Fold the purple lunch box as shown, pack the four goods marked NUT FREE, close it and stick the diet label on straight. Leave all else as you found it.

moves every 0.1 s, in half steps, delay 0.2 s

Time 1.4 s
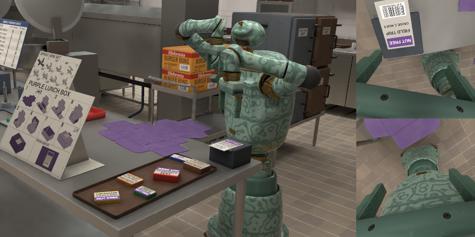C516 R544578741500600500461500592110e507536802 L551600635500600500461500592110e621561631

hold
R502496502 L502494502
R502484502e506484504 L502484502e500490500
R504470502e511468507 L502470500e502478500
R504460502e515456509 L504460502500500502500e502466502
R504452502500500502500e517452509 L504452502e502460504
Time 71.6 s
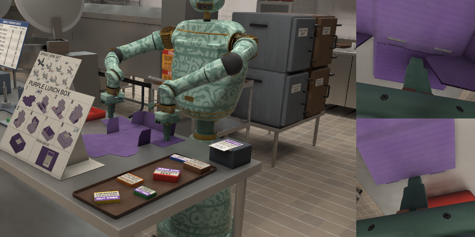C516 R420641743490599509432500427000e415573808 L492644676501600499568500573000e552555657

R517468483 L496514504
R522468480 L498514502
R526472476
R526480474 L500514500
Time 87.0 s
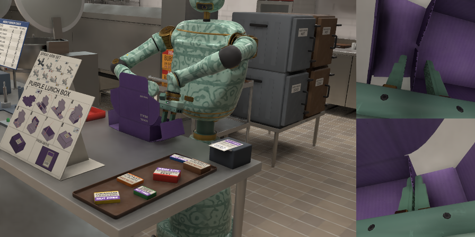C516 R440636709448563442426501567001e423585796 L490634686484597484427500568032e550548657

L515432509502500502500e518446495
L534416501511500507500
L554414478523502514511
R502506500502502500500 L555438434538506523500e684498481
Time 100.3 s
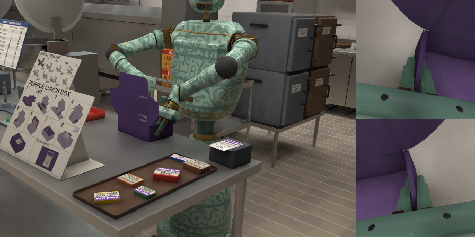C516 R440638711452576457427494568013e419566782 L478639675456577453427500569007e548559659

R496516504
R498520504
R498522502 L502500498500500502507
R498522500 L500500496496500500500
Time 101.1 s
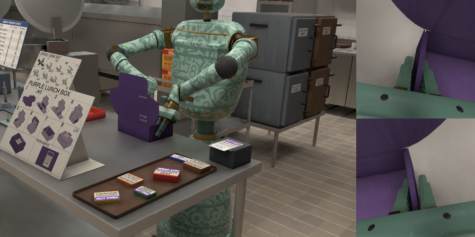C516 R440639711452577459427491568014e420567781 L478639674457576452427503569013e547559660

R494528502
R494520502e507510493
R494512500 L498500498
R496502498
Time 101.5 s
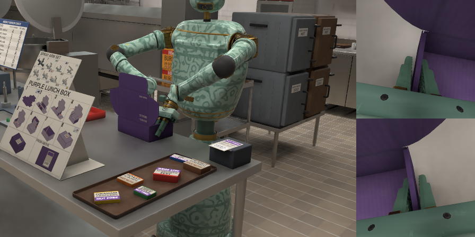C516 R440640712453578460427491568013e420567781 L479639674460576449428508569014e545559661

R496496498
R496496498
hold
hold
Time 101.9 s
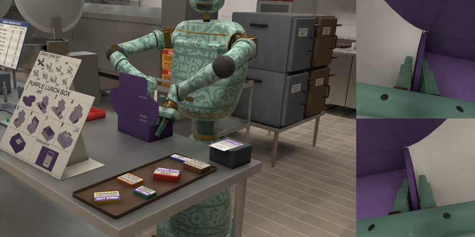C516 R440639712452578460427491568014e420566780 L478639674460576449428508569014e545559660

hold
R500502498493500493493 L498502502505500506493
R500502494485500487500 L494502502511500513500
R503496492489504491500 L497496492507502509500e521492490
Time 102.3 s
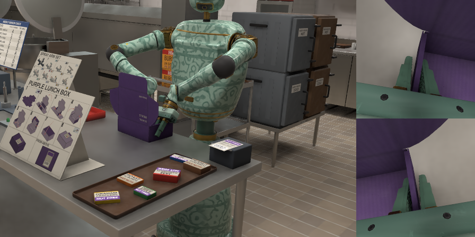C516 R440639711451577459428490568014e420566780 L478639674460576449428508569014e545558660

R507488487496508498500 L500488478502506502500e519480489
R517486467500512500500 L502484452500512500500e535472483
R528488450500518500500 L506488428500520500500e552468478
R537494441500524500500 L507492414500524502500e566480479
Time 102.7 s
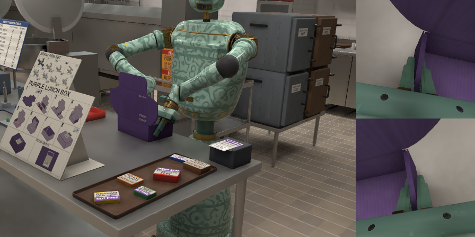C516 R441638709455577455429500571007e419566782 L477638672455576454429500570007e550557658

R539496439500526502500 L505496410500526502500e566490483
R541498437500526502500 L503496410500526500500e553488488
R543500437500526500500 L503498412500526500500e541490493
R541498441500524500500 L504498420500524500500e530494496
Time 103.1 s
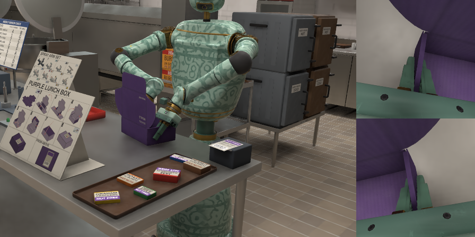C516 R448636697448577463442500581007e429569767 L478636654447576462442500581007e562552654

R536500451500520500500 L503498432500520502500e516496497
R525506464498514500500 L502506450500514502500e506500498
R514514477498508500500 L500512470498510500500e498510500
R505514490500504500500 L499512486e500512502
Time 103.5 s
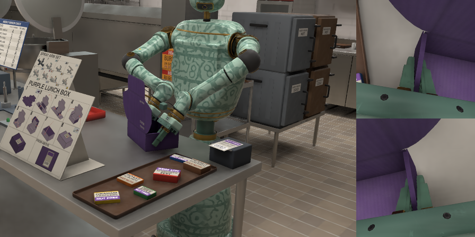C516 R457636684442577473458500591007e445572752 L479636636442576473457500590007e568550653

R502510498 L500508498e502512502
R500506502 L502504502
R500506502500500500517 L502504502500500500517
hold
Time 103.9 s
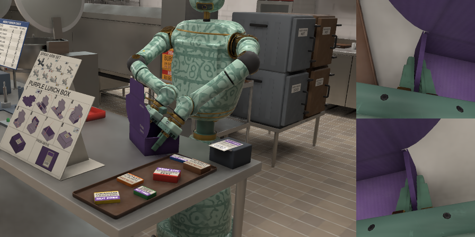C516 R459639680441577475462500592007e450573750 L479639632441576475461500592007e568552653

hold
R500504502 L500502500
R502502502 L502500500
R508494505 L508492503500500502500
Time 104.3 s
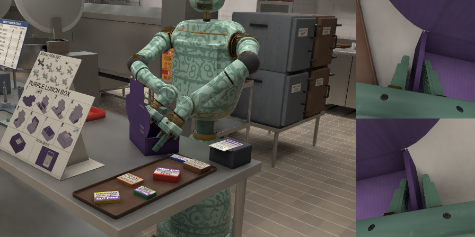C516 R459639680441577475462500592024e450573750 L479639632441577475461500592024e568553653

R515480507500500500500 L515478507502500500500
R529454512503500490500 L529454512505500490500e529462494
R542432521507500483500 L543434517507500483508e541448495
R540420527507500487500 L547424518505500486500e558458499
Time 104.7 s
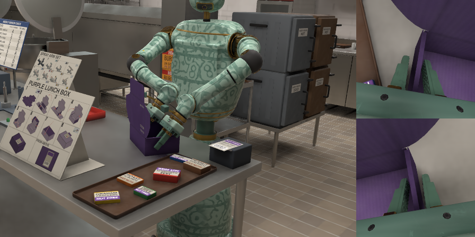C516 R461636681442578476462500592024e450573750 L481636633442577476461500592024e570551653

R531420537504500494500 L545420514502504496511e568466503
R504440571505498492500 L551412518500518504500e588466509
R474466604509496485512 L554406528499534512507e609482519
R452482623514492475500 L555400539499546518500e618496528
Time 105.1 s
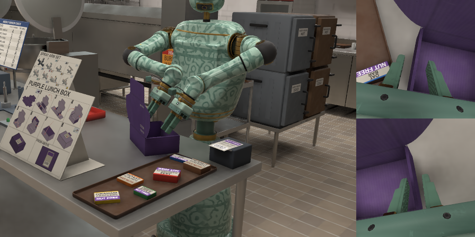C516 R469619689450584478461501592024e445564749 L491618636446582479464500593038e583542652

R445488630517490469519 L557396543498550520507
R445496634521490468500 L557402543500550520500
R445494632521490468519 L553404540500550520508
R448496626519490469500 L549414538499546518500
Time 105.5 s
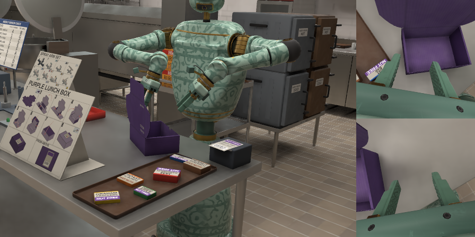C516 R459615716469594484455500589055e424560769 L504597645432573499497498600052e608539658

R448496620516492471507e466502654 L541426533499538516500
R453494611516492473500 L524454520501524510500
R460496595514492477500
R478498554509496485500 L500500500
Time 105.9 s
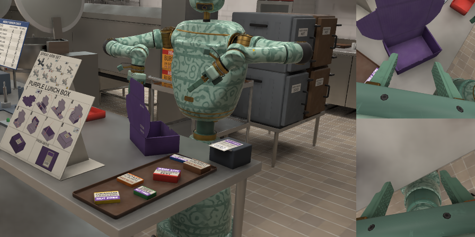C516 R447614743491599494448500586082e412560802 L514579652426564520527501596060e622542666

hold
hold
hold
hold
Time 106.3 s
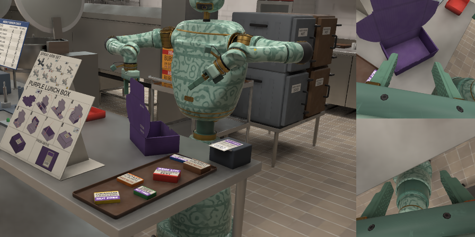C516 R443614752501600499446501584082e411558818 L514579652426564522529500596060e622542666

hold
R500500502
R500500502
hold
R500500502
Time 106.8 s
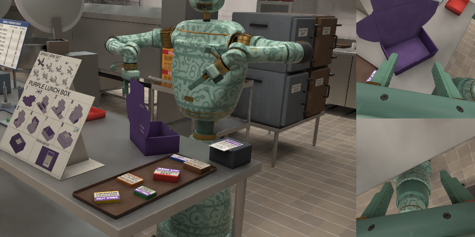C516 R443614753501600500446501584082e411558818 L514579652426564523529500596060e622542666

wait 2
B500501500
B499504499
R500500500 B499507497
B498511495
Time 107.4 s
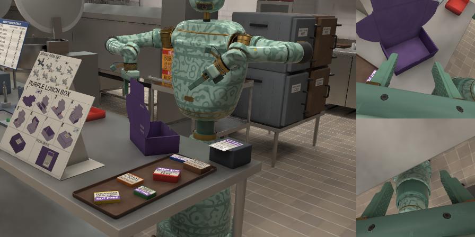C516 R443614753501600500446501584082e412558819 L514579652426564523529500596060e622542666

B497515494
B497519492
B497523490
B496526489
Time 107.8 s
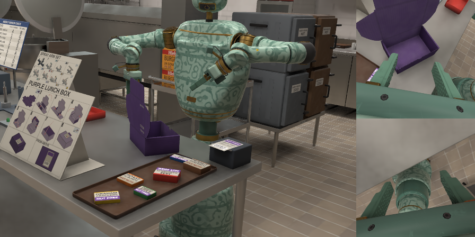C516 R447614751501600500447501585082e416558818 L517579650427564523531500595060e625542662

B495529488
B495532487
B495535485
B494538484
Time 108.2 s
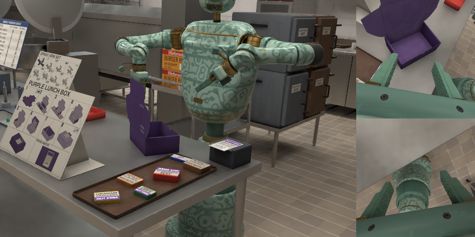C516 R455614748501600500450501587082e427558815 L522579644428564526534500594060e630542653

B494541483
B494543482
B493544482
B493546481
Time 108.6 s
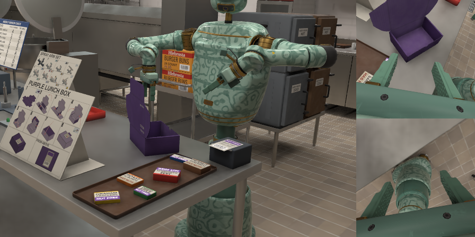C516 R468614743501600500454501589082e443558811 L529579636429564530538500592060e638542639

B493548480
B493549479
B493549479
B493551479
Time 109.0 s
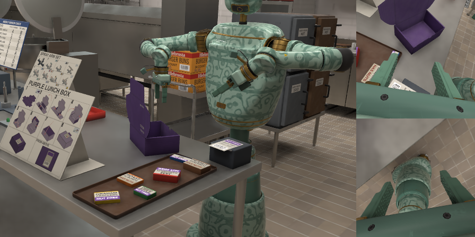C516 R483614735501600500460501592082e463558805 L538579625431564534544500590060e647542622

B493551479
B493551479
B492551479
B492549479
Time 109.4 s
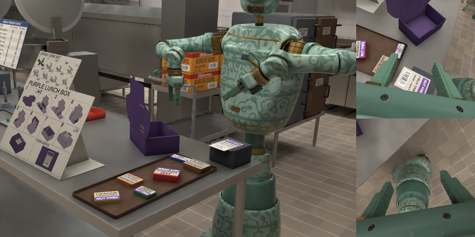C516 R499614726501600500466501594082e483558797 L546579612433564538550500587060e655542602

B493549479
B494547480
B493546481
B493544482
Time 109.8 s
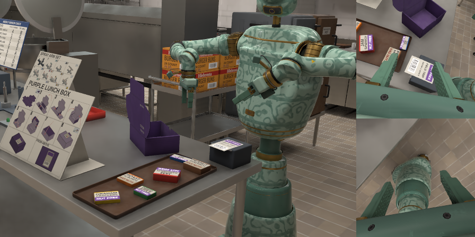C516 R514614716500600500472501596082e503558788 L554579599436564543555500583060e661542582

B494541483
B494540483
B495537484
B495534486
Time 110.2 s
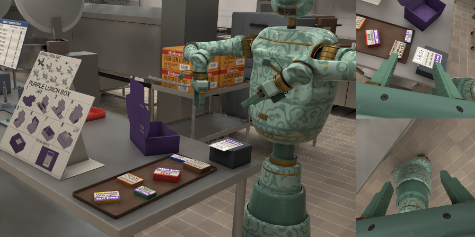C516 R527614706500600500478501597082e520558779 L560579587438564546560500580060e666542564

B495531487
B496528488
B496525490
B496521491
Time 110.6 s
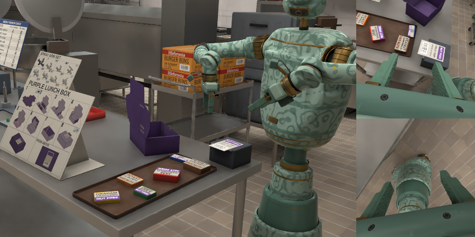C516 R536614698500600500482500598082e533558771 L564579578440564549564500577060e669542550

B497517493
B498514495
B499510496
B499506497
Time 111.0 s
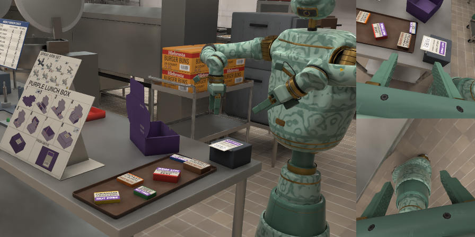C516 R542614693500600500485500599082e540558766 L567579572442564551566500575060e671542541

hold
B502506498
B505515494
B508524490
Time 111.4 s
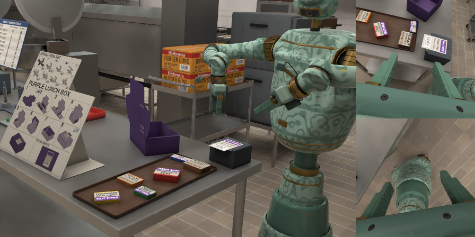C516 R544614691500600500486500599082e543558764 L568579570442564551566500575060e671542538

B511534487
B513542484
B515549481
B517553479
